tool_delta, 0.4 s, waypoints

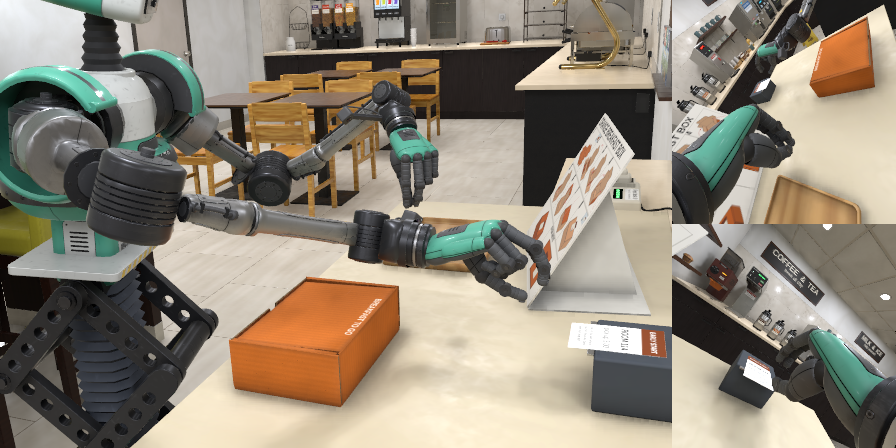R 234 354 879, 69 68 -27, 63 -74 -25, 24, tips 15 28 124, 24 67 126, 6 66 126, -10 40 66, -22 39 59. L 119 342 1290, 5 98 -17, -23 18 96, 0, tips 15 -42 124, 24 -50 125, 5 -50 125, -10 -41 60, -22 -41 54. Base. Camera 495, -2 28 96, 100 5 0

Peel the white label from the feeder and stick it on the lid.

R500483549500500500499t500500500i500500500m500500500r500501499l500500500 L499501500500499499500t500498499i499501499m500501499r500500500l501500500 B500500500
